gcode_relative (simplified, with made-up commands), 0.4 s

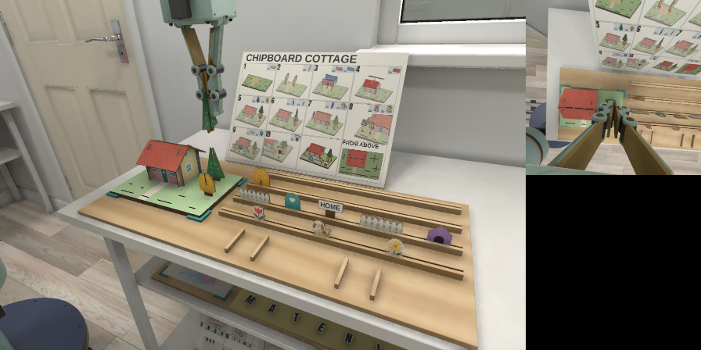R 450 -548 195, -1 -1 -100, -5 -100 1, 2. Base. Camera -94 -961 382, 77 43 -47, 46 -89 -6

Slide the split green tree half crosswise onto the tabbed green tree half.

G91 G1 X0.4 Y4.9 Z-24.2 A-0.1 B-0.1 C2.1 S0.1
